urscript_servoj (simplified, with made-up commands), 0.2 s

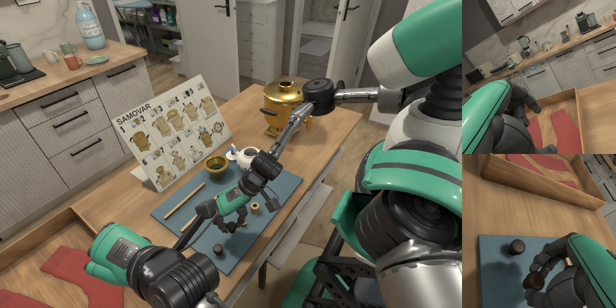R joints 81 4 -96 99 45 -62 55, 376 203 66, 0 0 -100, 65 76 0, 20, tips 15 29 124, 24 63 125, 6 64 125, -10 40 62, -21 39 56. L joints 109 125 -93 132 71 -37 33, 413 455 279, 49 -10 -86, -85 -25 -46, 32, tips 16 -14 124, 15 -79 126, 6 -44 74, -10 -40 66, -21 -39 60. Torso joints 266. Base. Camera 95 520 699, 48 -59 -65, -80 -59 -6
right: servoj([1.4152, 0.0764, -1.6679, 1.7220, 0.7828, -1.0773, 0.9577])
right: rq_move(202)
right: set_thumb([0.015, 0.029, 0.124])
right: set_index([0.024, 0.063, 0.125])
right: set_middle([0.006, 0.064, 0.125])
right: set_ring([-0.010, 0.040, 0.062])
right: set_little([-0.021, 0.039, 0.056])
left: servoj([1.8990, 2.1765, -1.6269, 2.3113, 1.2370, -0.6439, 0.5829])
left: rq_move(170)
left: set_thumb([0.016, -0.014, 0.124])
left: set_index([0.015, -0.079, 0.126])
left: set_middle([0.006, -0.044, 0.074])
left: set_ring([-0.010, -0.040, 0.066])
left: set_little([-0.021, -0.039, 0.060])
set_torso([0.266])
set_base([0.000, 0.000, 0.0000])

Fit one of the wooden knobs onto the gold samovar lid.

right: servoj([1.4790, 0.2052, -1.6316, 1.8460, 0.8693, -1.0833, 0.9011])
right: rq_move(242)
right: set_thumb([0.017, 0.042, 0.120])
right: set_index([0.023, 0.057, 0.123])
right: set_middle([0.006, 0.057, 0.122])
right: set_ring([-0.010, 0.040, 0.059])
right: set_little([-0.020, 0.039, 0.054])
left: servoj([1.8997, 2.1758, -1.6247, 2.3126, 1.2364, -0.6465, 0.5849])
left: rq_move(169)
left: set_ring([-0.010, -0.040, 0.065])
left: set_little([-0.021, -0.039, 0.059])
set_base([0.000, 0.000, -0.0001])
